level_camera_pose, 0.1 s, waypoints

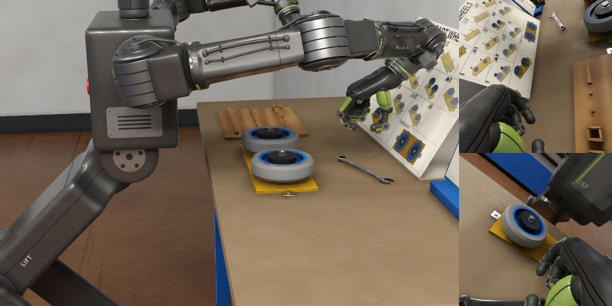R 263 432 1454, -9 100 -1, -100 -9 -3, 15, tips 17 26 106, 17 68 108, 7 44 74, -10 40 66, -21 39 59. L 172 389 1923, -1 100 -1, -58 0 82, 11, tips 17 -28 106, 17 -66 108, 6 -44 74, -9 -40 66, -21 -39 59. Base. Camera 508, -1 31 95, 100 2 0
R566608613491600499400491497015t500500500i500500500m500500500r500500500l500500500 L543597731499600499442500582011t500500500i500500500m500500500r500500500l500500500 B500500500

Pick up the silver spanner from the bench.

R566608613491600498402491483014m500500499l501500498 L543597731499600499442500582012t501500500i500501501m500501500r500500499l499500499 B499500500
